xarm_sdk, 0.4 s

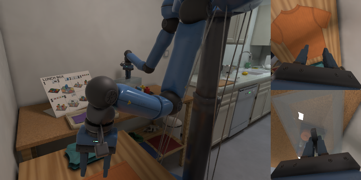R 371 -625 192, 0 0 -100, 88 -48 -1, 15. L 404 529 184, 12 1 -99, 99 10 12, 47. Base. Camera 300 868 516, 0 -96 -29, -100 0 2
right.set_servo_cartesian([370.7, -624.7, 191.8, -179.7, -0.1, 61.1])
right.set_gripper_position(140)
left.set_servo_cartesian([403.9, 528.7, 183.7, 172.9, 0.0, 95.9])
left.set_gripper_position(425)
base.move(0.0, 0.0, 0.0)

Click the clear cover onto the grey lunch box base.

right.set_servo_cartesian([334.8, -644.1, 193.5, -179.7, -0.1, 51.6])
right.set_gripper_position(0)
left.set_servo_cartesian([403.7, 528.9, 183.6, 172.9, 0.0, 95.9])
base.move(0.1, 0.0, 0.0)
